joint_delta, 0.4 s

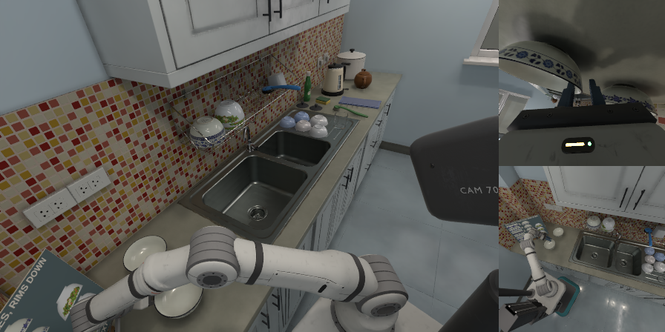R joints -52 58 66 -38 88 112, 536 381 868, 22 -70 -68, 78 55 -31, 28. Torso joints 446. Base. Camera -4 398 1630, 63 -50 -59, -67 -74 -8

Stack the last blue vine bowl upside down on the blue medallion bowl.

R500500500500500500472 B500500500
